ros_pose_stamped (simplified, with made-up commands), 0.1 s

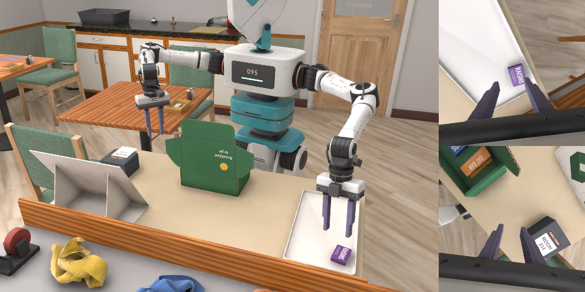R 471 -274 181, 0 0 -100, 84 -54 0, 40. L 577 531 92, 14 12 -98, 13 98 13, 59. Base. Camera 1542 728 845, -75 -48 -45, -54 84 -1
right_pose: {position: {x: 0.4708, y: -0.2744, z: 0.1812}, orientation: {x: 0.877, y: 0.481, z: -0.002, w: 0.000}}
right_gripper: {position: 0.0400}
left_pose: {position: {x: 0.5765, y: 0.5307, z: 0.0924}, orientation: {x: 0.068, y: 0.993, z: 0.063, w: 0.066}}
left_gripper: {position: 0.0592}
base: {forward: 0.0000, left: 0.0000, turn_left: 0.000}

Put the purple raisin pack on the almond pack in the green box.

right_pose: {position: {x: 0.4707, y: -0.2745, z: 0.1812}, orientation: {x: 0.877, y: 0.481, z: -0.002, w: 0.000}}
left_pose: {position: {x: 0.5947, y: 0.5514, z: 0.0908}, orientation: {x: 0.016, y: 0.995, z: 0.069, w: 0.072}}
